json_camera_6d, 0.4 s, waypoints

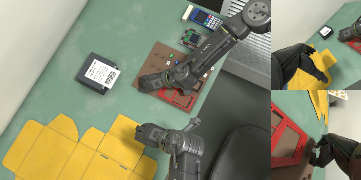R 47 -33 1261, -26 -25 93, -85 51 -10, 11, tips 15 22 90, 14 55 92, 6 36 58, -8 34 51, -18 33 46. L 62 139 1002, 10 30 95, 88 43 -22, 81, tips 13 10 103, 18 -89 104, 3 -90 105, -11 -90 102, -24 -88 86. Camera 2010, -9 -30 -95
{"right": {"position": [0.047, -0.033, 1.261], "rotation": [0.453, 0.820, 0.349, -0.852, 0.514, -0.103], "gripper": 0.011, "thumb": [0.015, 0.022, 0.090], "index": [0.014, 0.055, 0.092], "middle": [0.006, 0.036, 0.058], "ring": [-0.008, 0.034, 0.051], "little": [-0.018, 0.033, 0.046]}, "left": {"position": [0.062, 0.139, 1.002], "rotation": [0.474, -0.852, 0.220, 0.875, 0.429, -0.223], "gripper": 0.081, "thumb": [0.013, 0.010, 0.103], "index": [0.018, -0.089, 0.104], "middle": [0.003, -0.090, 0.105], "ring": [-0.011, -0.090, 0.102], "little": [-0.024, -0.088, 0.086]}}

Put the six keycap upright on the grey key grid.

{"right": {"position": [0.046, -0.035, 1.257], "rotation": [0.452, 0.821, 0.349, -0.852, 0.514, -0.103], "gripper": 0.011, "thumb": [0.015, 0.022, 0.091], "index": [0.014, 0.056, 0.092], "middle": [0.006, 0.036, 0.062], "ring": [-0.008, 0.034, 0.054], "little": [-0.018, 0.032, 0.049]}, "left": {"position": [0.063, 0.139, 1.002], "rotation": [0.475, -0.852, 0.221, 0.875, 0.430, -0.223], "gripper": 0.081, "thumb": [0.013, 0.010, 0.103], "index": [0.018, -0.089, 0.104], "middle": [0.003, -0.090, 0.105], "ring": [-0.011, -0.090, 0.102], "little": [-0.024, -0.088, 0.086]}}
